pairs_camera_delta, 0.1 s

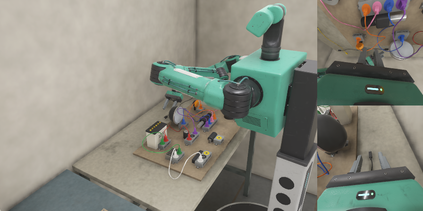R 63 20 1780, -42 84 -34, -83 -22 51, 50. L 280 -41 1628, -26 58 77, -81 31 -50, 22. Base. Camera 1740, -6 -89 -46

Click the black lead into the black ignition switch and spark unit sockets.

R: position x=-1 y=+2 z=-1 rotation rx=+0.2 ry=+0.1 rz=-0.2 | L: position x=+0 y=+0 z=+0 | base forward=+0 left=+0 turn_left=+0.0
